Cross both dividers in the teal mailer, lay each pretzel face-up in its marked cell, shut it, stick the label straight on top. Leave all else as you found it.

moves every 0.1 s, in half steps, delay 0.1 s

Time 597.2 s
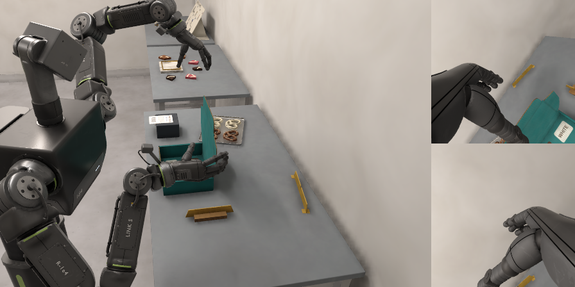C534 R501641444549491587587498451081t513490603i518589604m503590605r489590602l476588586e443696364 L487619538500600500401500514081t513510603i518411604m503410605r489410602l476412586e395598561

hold
Ri501500500r500493501l500499501
Rm501500500r500468497l501483506
Ri502500500m502500500r501447476l505456499
Rr502453458l506447476
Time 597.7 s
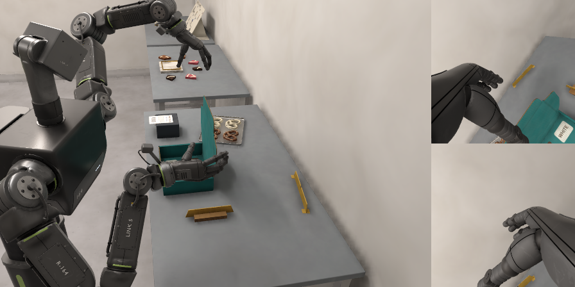C534 R501641444549491587587498451081t513490603i519589604m504590605r489570602l477579590e443696364 L486619538500600500401500514081t513510603i518411604m503410605r489410602l476412586e395598561

Rr502475461l504463460
Rr500496476
Rr500500490l500501485
Rr500500495l501501495
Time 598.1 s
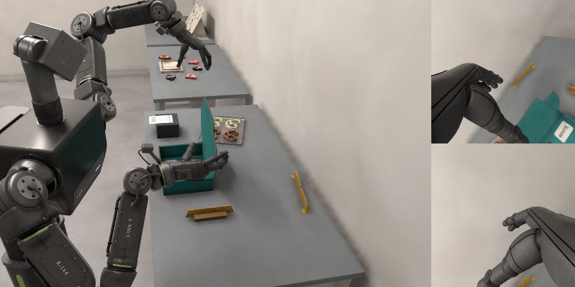C534 R501641444549491587587498451081t513489603i520589604m505590605r491534559l482532553e443696364 L487619538500600500401500514081t513510603i518411604m503410605r489410602l476412586e395598561

R509500476498502504500t500505501i500492501m500494500
R533504437492504510500t500511501i500486501m500489500l500500498
R552506398485508518500t500511501i500486501m500488500l500500499e481442409
R558508373481510523500t500513500i500489500m500488500e472426393
